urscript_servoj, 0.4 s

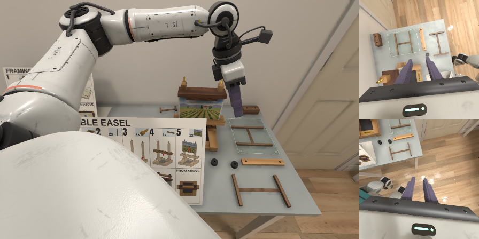R joints 98 69 -58 135 -74 101 -134, 347 -236 323, 32 14 -94, 39 -92 0, 28. L joints 109 52 -99 99 -76 73 -2, 524 199 256, 23 -28 -93, -74 -67 2, 46. Torso joints 361. Base. Head 46 43. Camera 128 59 555, 51 52 -68, 72 -70 0
servoj([1.7030, 1.2041, -1.0076, 2.3552, -1.2900, 1.7631, -2.3376]) # right
rq_move(200) # right
servoj([1.9095, 0.9142, -1.7304, 1.7324, -1.3223, 1.2765, -0.0283]) # left
rq_move(163) # left
set_torso([0.361])
set_base([0.000, 0.000, 0.0000])
set_head([0.7975, 0.7510])

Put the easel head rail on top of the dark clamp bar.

servoj([1.6990, 1.2069, -1.0092, 2.3586, -1.2932, 1.7583, -2.3385]) # right
servoj([1.7944, 0.6652, -1.7667, 1.5670, -1.3928, 1.1940, 0.0626]) # left
set_torso([0.362])
set_base([0.000, 0.000, 0.0003])
set_head([0.7953, 0.7516])
